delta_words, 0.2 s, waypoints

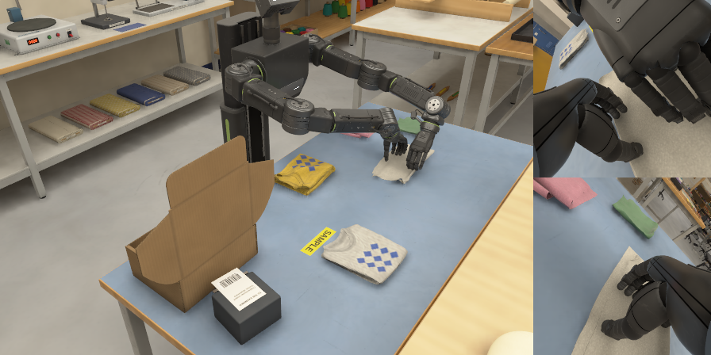R 411 865 1450, 0 100 -1, 64 1 77, 44, tips 13 11 104, 18 68 105, 3 68 105, -10 68 103, -23 69 92. L 480 865 1390, 0 100 1, 65 -1 76, 44, tips 13 -11 105, 17 -67 105, 3 -67 105, -10 -68 102, -23 -70 92. Base. Camera 882, -2 55 84, 100 4 0

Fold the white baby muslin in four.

R down 8 tipaway 0 close 1t500500500i500500500m500500500r500500500l501500500 L down 8 tipaway 0 close 1t500500500i500500500r500500500l500500500 B501501500
